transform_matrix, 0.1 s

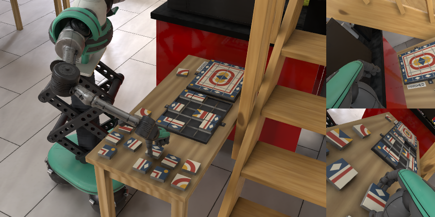R 428 -490 33, 0 0 -100, 27 96 0, 50, tips 15 14 124, 24 79 125, 7 79 125, -9 40 63, -21 39 57. L 479 275 382, 0 0 -100, -100 0 0, 96, tips 15 12 123, 21 -106 124, 4 -106 125, -13 -107 122, -28 -104 102. Camera 625 -1619 1081, -12 79 -60, 99 15 1
right matrix: -0.963 0.270 0.005 0.428 0.270 0.963 0.001 -0.490 -0.004 0.002 -1.000 0.033; gripper: 0.050; thumb: 0.015 0.014 0.124; index: 0.024 0.079 0.125; middle: 0.007 0.079 0.125; ring: -0.009 0.040 0.063; little: -0.021 0.039 0.057
left matrix: 0.000 -1.000 -0.002 0.479 -1.000 0.000 -0.001 0.275 0.001 0.002 -1.000 0.382; gripper: 0.096; thumb: 0.015 0.012 0.123; index: 0.021 -0.106 0.124; middle: 0.004 -0.106 0.125; ring: -0.013 -0.107 0.122; little: -0.028 -0.104 0.102

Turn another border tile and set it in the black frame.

right matrix: -0.981 0.194 0.005 0.429 0.194 0.981 0.001 -0.476 -0.004 0.002 -1.000 0.052; gripper: 0.035; thumb: 0.017 0.049 0.115; index: 0.023 0.061 0.122; middle: 0.006 0.061 0.120; ring: -0.009 0.040 0.061; little: -0.021 0.039 0.055
left matrix: 0.000 -1.000 -0.001 0.478 -1.000 0.000 -0.002 0.275 0.002 0.001 -1.000 0.382
